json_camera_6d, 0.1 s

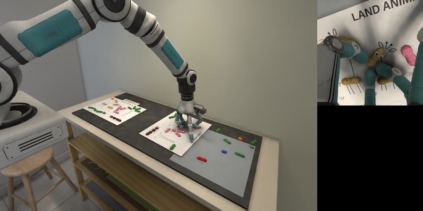R 148 106 807, 10 92 38, -93 -5 36, 19, tips 0 -18 133, 109 -35 133, 10 15 133, -10 14 132, -110 -36 131. Base. Camera 453, 3 -90 -43
{"arm": {"position": [0.148, 0.106, 0.807], "rotation": [-0.347, 0.391, -0.852, -0.933, -0.050, 0.357], "gripper": 0.019, "thumb": [0.000, -0.018, 0.133], "index": [0.109, -0.035, 0.133], "middle": [0.010, 0.015, 0.133], "ring": [-0.010, 0.014, 0.132], "little": [-0.110, -0.036, 0.131]}, "base": [0.000, 0.000, 0.000]}

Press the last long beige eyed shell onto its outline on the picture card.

{"arm": {"position": [0.148, 0.105, 0.807], "rotation": [-0.347, 0.391, -0.852, -0.933, -0.050, 0.357], "gripper": 0.020, "thumb": [0.000, -0.018, 0.133], "index": [0.112, -0.036, 0.129], "middle": [0.010, 0.015, 0.133], "ring": [-0.010, 0.014, 0.132], "little": [-0.112, -0.037, 0.130]}, "base": [0.000, 0.000, 0.000]}
